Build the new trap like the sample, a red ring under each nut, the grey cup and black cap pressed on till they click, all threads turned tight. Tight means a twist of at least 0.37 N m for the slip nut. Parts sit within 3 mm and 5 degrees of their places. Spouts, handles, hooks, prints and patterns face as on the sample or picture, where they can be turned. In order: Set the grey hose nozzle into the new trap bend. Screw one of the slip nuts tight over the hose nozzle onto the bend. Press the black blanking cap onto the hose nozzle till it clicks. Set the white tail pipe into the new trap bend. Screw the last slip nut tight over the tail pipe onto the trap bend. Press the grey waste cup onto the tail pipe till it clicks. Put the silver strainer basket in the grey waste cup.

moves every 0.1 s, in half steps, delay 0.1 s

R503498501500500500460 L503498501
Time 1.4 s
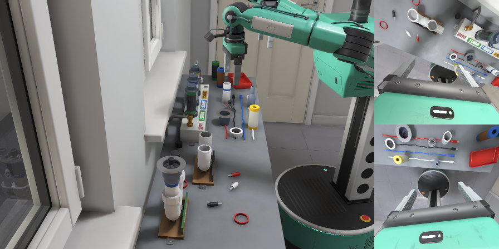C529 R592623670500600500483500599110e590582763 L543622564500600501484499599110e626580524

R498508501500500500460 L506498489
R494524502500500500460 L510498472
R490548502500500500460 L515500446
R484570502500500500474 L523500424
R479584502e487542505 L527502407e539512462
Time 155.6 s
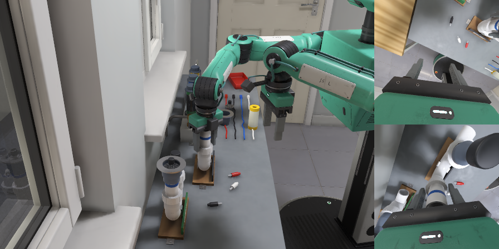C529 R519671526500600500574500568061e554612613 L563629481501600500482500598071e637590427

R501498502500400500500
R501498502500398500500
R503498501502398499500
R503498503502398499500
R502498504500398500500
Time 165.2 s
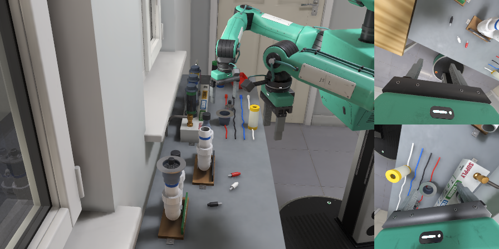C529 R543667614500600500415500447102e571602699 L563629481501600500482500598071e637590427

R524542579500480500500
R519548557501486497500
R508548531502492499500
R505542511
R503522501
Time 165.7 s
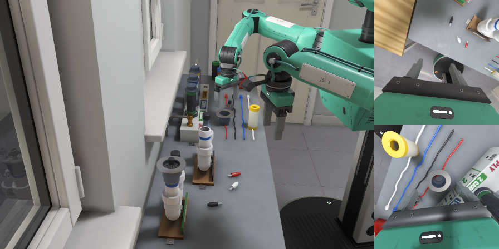C529 R547680630500600500424500435102e584609715 L563629482500600500482500598071e637590427

hold
hold
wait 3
R501498497
hold
hold
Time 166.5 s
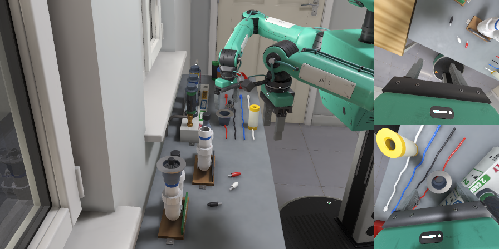C529 R547682630500600500424500436102e583611714 L563629482501600500482500598071e637590427

hold
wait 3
R499512498
R496526495
R494540496
R495548498e487514488
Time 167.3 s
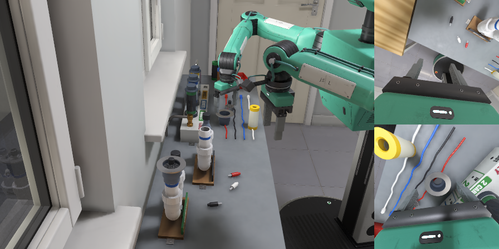C529 R546686629500600500424500435102e582612713 L563629482500600500482500598071e637590427

R498540501e489508489
R503528501e492508492
R504514500e497508497
hold
hold
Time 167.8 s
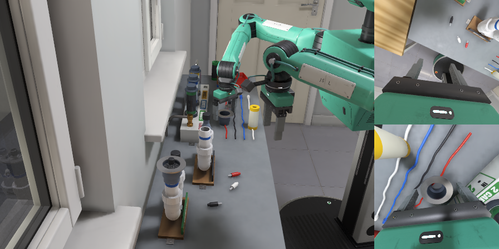C529 R546694629500600500424500436102e580614712 L563629482501600500482500598071e637590427

hold
R500498500500500500462
hold
hold
hold
R503488501
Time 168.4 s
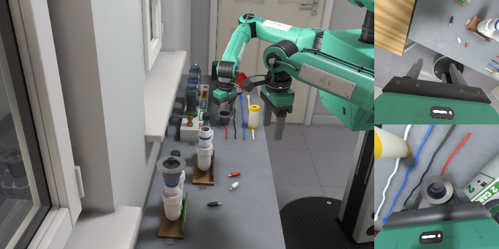C529 R545694629500600500424500436078e580614712 L563629481501600500482500598071e637590427

R502470499
R500444496
R499418487
R493404473
R488406455e474454468
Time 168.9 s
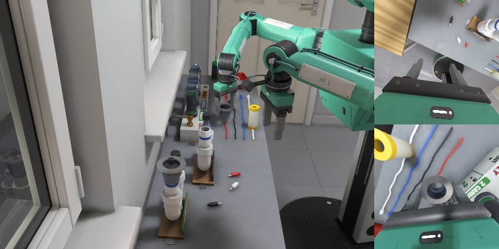C529 R545683627500600500424500436078e581611712 L563629482501600500482500598071e637590427

R484416440500502500500
R482426425500506500500
R480438415500508500500
R476444410500506500500
R475448409500504500500
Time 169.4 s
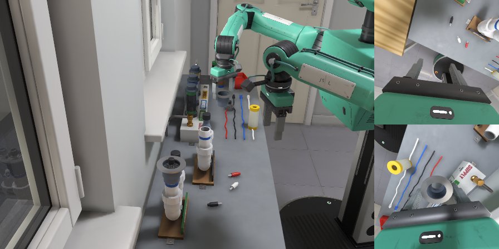C529 R541661609500600500421500438078e570600698 L563629481501600500482500598071e637590427

R478450410498504501500e460470413
R478450410499504503500e466468412
R478448410499504503500e471470408
R478448410500506500500e475474407
R477448408500506500500e480474404
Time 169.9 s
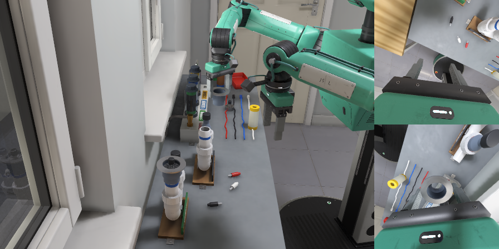C529 R534647584500600500419500441078e560591673 L563629481501600500482500598071e637590427

R478448410499504503500
R478450410499504503500
R476450410498504501500
R476448410498504501500
R478448410499506503500
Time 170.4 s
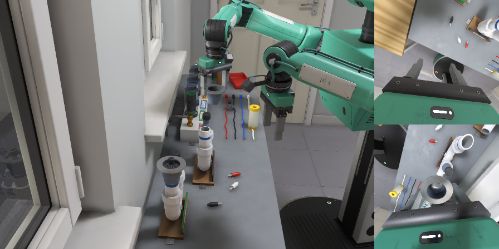C529 R527633558501600500416501445078e557584646 L563629481500600500482500598071e637590427

R478450410501506502500
R479464411501504502500
R479490418499504503500
R482522436
R488556460
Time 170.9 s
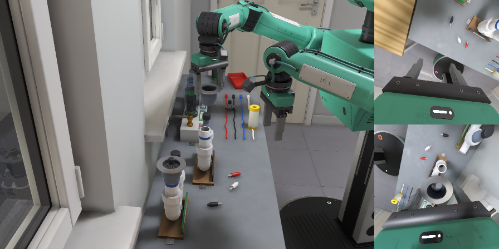C529 R521623532501600500414501449078e561582616 L563629481500600500482500598071e637590427

R494568481
R500556494
R503532501
R503512503
hold
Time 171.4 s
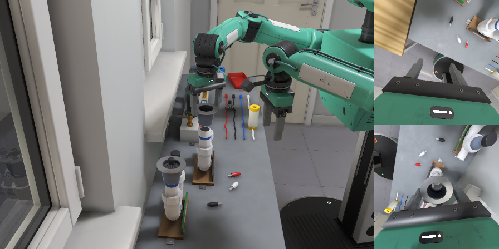C529 R519638526500600500414500450078e560589610 L563629481501600500482500598071e637590427

R502498504
hold
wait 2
R502496506
R503498507
hold
